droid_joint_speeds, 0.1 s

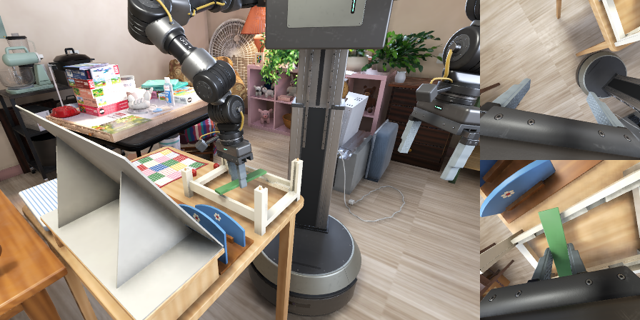R joints 80 26 -125 103 -43 -17 17, 440 -174 89, 4 15 -99, -58 -80 -14, 29. L joints 95 41 -118 115 -56 -7 97, 473 244 230, 8 -15 -99, -89 -45 0, 110. Torso joints 828. Base. Camera 1055 44 491, -84 -29 -46, -31 95 -3

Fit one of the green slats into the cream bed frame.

[0.00, -0.24, 0.00, -0.03, 0.01, 0.10, -0.51, 1.00, 0.01, 0.00, 0.00, 0.01, -0.01, 0.01, 0.01, 0.00, 0.000, 0.000, 0.000, 0.00]
